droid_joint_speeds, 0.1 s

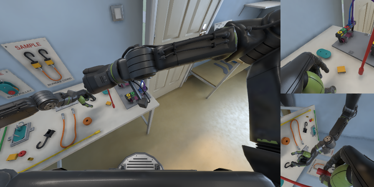R joints 114 17 -96 120 65 -30 -11, 361 165 1132, 67 42 -61, -53 85 0, 3, tips 17 33 124, 16 58 126, 7 45 63, -10 43 55, -22 41 50. L joints 61 85 -80 120 62 -33 58, 432 303 907, 3 -39 -92, -100 -6 -1, 22, tips 15 -21 124, 15 -73 125, 6 -43 74, -10 -40 66, -22 -39 60. Torso joints 425. Base. Head 0 50. Camera 99 3 1389, 64 0 -77, 0 -100 0

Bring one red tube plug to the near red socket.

[-0.14, 0.00, -0.03, 0.03, -0.21, -0.03, 0.07, 1.00, 0.000, 0.000, 0.000, 0.000, 0.000, 0.000, 0.000, 0.000, 0.000, 0.000, 0.000, 0.000, 0.000, 0.000, 0.000, -0.22, -0.26, -0.07, 0.02, -0.74, -0.02, 0.62, 0.77, 0.000, 0.000, 0.000, 0.000, 0.000, 0.000, 0.000, 0.000, 0.000, 0.000, 0.000, 0.000, 0.000, 0.000, 0.000, 0.000, 0.000, 0.000, 0.00, 0.00, 0.00]
